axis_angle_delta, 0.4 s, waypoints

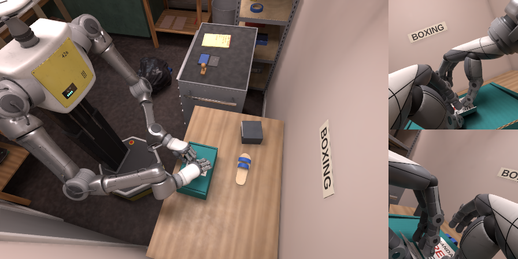R 743 -91 146, 26 52 -81, 62 56 55, 51, tips 14 19 133, 24 86 135, 6 86 135, -11 87 131. L 682 -86 137, 54 -27 -80, -84 -8 -54, 8, tips 16 -36 135, 25 -60 135, 6 -61 136, -11 -60 130. Base. Camera 882 -419 1083, -22 47 -85, 94 33 -6

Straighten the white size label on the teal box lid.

right position: 0.0 0.1 -0.6; rotation: 0.07 0.12 0.99 0.5; gripper: 5.7; thumb: -0.1 -0.6 0.1; index: 0.0 0.0 0.0; middle: 0.0 0.0 0.0; ring: 0.0 0.0 0.0
left position: 0.1 0.0 0.8; gripper: 5.0; thumb: -0.4 2.7 -0.3; index: 0.0 -2.0 0.0; middle: 0.0 -1.9 0.0; ring: 0.0 -2.1 0.1
base: 0.0 0.0 0.0
